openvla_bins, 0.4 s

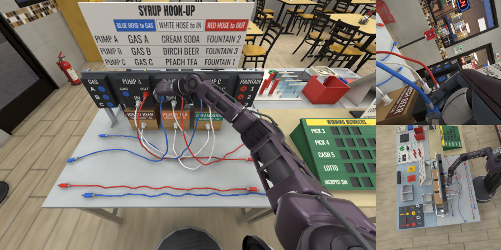R -117 -110 619, -32 23 92, -94 -19 -28, 10, tips 12 22 104, 21 43 105, 5 46 105, -8 36 47, -18 35 43. Base. Head -9 49. Camera 665, 0 -66 -75

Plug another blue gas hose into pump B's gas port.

128 122 133 128 128 128 0 128 128 128 128 128 128 128 128 128 128 128 128 128 128 128 128 128 128 128 128
